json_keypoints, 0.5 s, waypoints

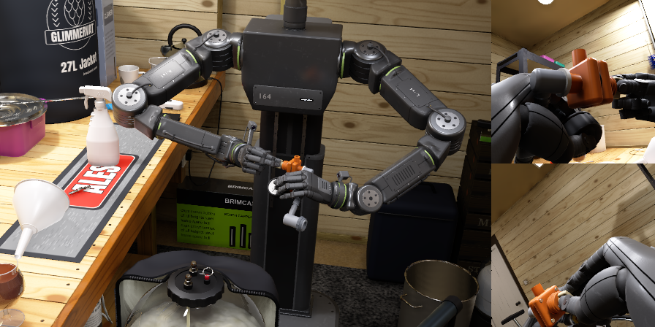R 460 13 1092, 35 94 -4, 85 -30 42, 0, tips 12 32 103, 15 44 105, 5 44 104, -8 34 52, -17 33 47. L 508 28 1051, -5 -94 -32, -50 31 -81, 14, tips 18 -24 105, 17 -51 106, 4 -50 104, -9 -46 101, -23 -47 92. Camera 1878 141 1762, -89 -13 -43, -16 99 3
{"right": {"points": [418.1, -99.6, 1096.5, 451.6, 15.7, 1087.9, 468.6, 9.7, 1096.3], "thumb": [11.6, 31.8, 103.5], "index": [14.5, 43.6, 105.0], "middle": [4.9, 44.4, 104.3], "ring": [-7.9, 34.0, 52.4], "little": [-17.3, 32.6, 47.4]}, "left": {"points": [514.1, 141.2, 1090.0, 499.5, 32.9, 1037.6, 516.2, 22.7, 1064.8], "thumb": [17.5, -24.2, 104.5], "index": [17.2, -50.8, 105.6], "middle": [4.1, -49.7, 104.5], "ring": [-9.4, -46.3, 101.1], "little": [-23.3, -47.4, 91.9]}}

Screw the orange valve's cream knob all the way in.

{"right": {"points": [419.1, -98.7, 1097.2, 456.0, 15.1, 1083.9, 465.7, 12.2, 1101.2], "thumb": [15.8, 54.6, 92.4], "index": [16.2, 29.1, 98.6], "middle": [4.3, 34.4, 98.5], "ring": [-8.4, 34.0, 48.8], "little": [-17.4, 33.5, 43.9]}, "left": {"points": [514.0, 141.2, 1090.7, 502.6, 31.0, 1043.3, 512.8, 24.7, 1060.0], "thumb": [18.0, -58.2, 87.5], "index": [16.4, -27.0, 93.7], "middle": [4.3, -48.0, 104.0], "ring": [-9.2, -43.0, 99.7], "little": [-23.2, -48.1, 91.9]}}
